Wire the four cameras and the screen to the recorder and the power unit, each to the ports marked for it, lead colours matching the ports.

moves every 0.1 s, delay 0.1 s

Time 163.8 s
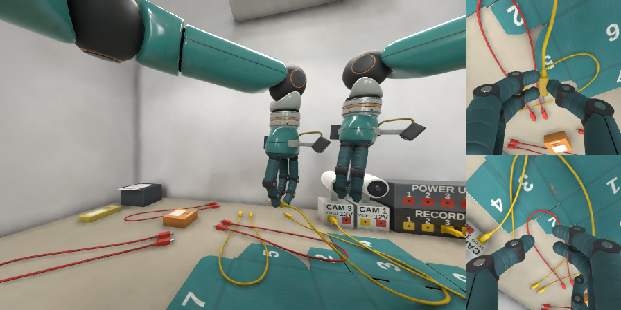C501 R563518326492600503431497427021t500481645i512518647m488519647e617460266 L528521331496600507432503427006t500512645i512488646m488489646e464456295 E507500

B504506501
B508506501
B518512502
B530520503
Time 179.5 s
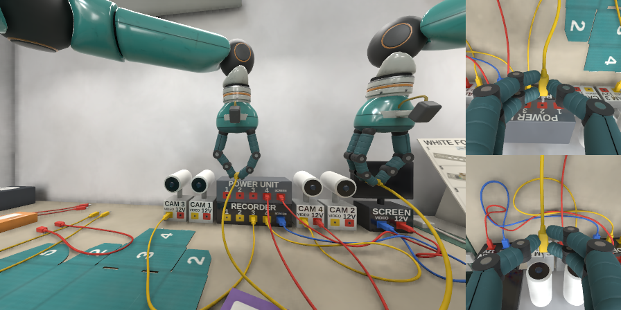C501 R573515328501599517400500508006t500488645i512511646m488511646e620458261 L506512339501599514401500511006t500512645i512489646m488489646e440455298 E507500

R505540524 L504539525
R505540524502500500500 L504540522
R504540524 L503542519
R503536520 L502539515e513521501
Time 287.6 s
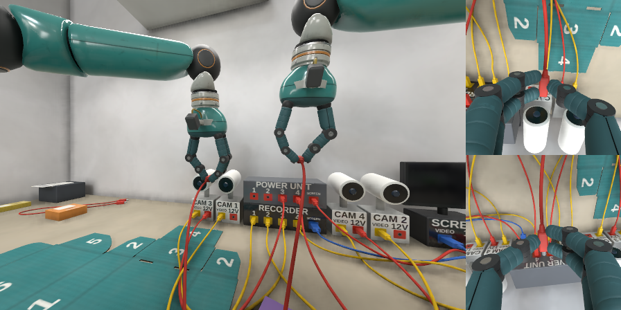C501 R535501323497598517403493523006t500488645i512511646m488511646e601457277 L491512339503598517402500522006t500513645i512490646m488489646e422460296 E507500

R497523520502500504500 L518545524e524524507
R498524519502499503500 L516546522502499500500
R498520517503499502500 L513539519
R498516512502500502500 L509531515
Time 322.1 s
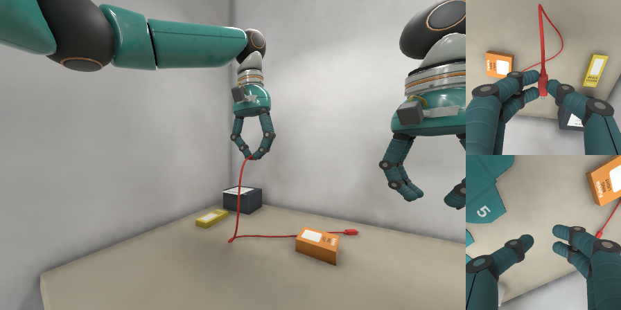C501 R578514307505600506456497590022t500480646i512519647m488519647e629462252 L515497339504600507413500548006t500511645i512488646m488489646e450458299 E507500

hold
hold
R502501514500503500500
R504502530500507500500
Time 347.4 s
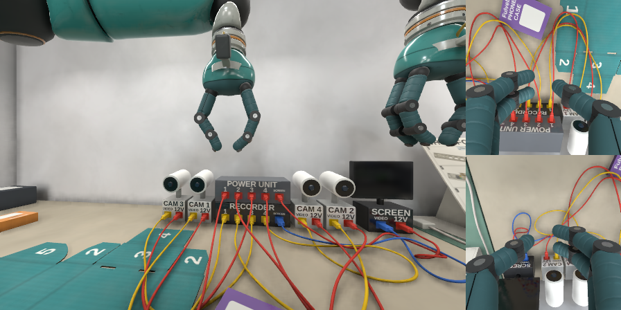C501 R579493307500600500401500510021t500480646i512519647m488519646e626454253 L502493315499600500400499510020t500519645i512482646m488482646e431450295 E507500

hold
hold
hold
hold
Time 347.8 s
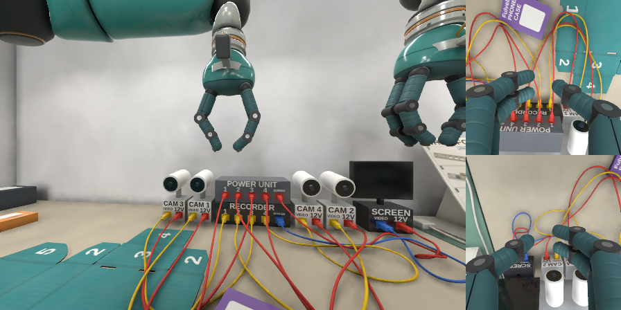C501 R579493307500600500401500510021t500480646i512519647m488519646e626454253 L502493315499600500400499510020t500519645i512482646m488482646e431450295 E507500

done
